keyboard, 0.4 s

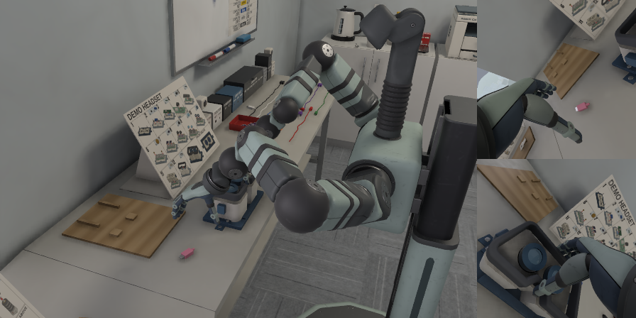R 2 652 1113, 1 100 0, -93 1 36, 74, tips 12 -5 105, 18 81 106, 4 82 105, -11 82 103. L -82 623 875, 0 100 0, 93 0 -36, 81, tips 13 11 103, 17 -89 104, 3 -90 105, -11 -90 102. Base. Camera 752, 1 47 88, 100 -3 0

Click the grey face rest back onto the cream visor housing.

R> f7 q1 l1 x15
